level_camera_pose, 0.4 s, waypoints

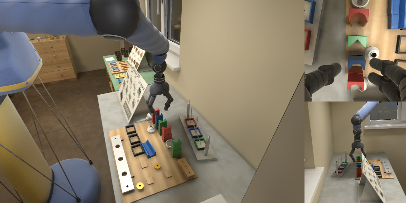R 23 575 805, 0 100 -1, -95 0 -31, 53, tips 0 -38 177, 15 37 178, -15 37 178. Base. Camera 1471, -2 54 84, 100 4 0
R506644451500600499405500469053t500500500i500500500m500500500 B500500500

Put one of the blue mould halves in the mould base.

R504657452500600499406500466053
